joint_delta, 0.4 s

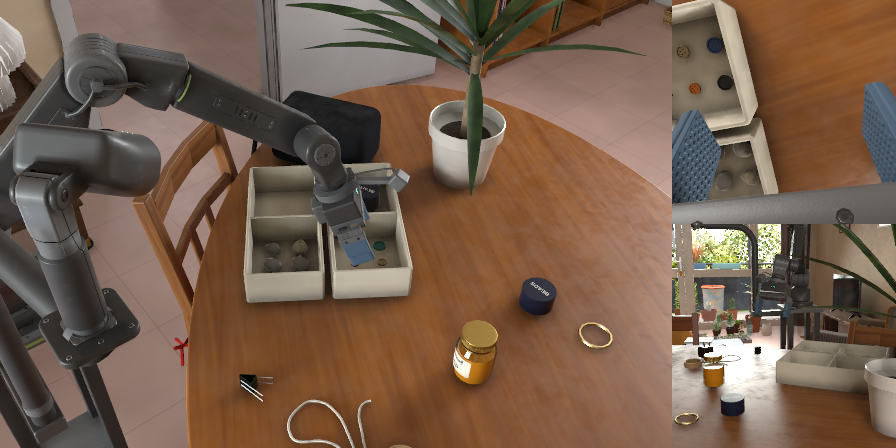R joints 21 38 87 -13 36 24, 503 -268 214, 27 -25 -93, -59 -81 4, 94. Camera -45 -888 958, 47 59 -66, 78 -62 0

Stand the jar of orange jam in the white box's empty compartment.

R569619339474490540500
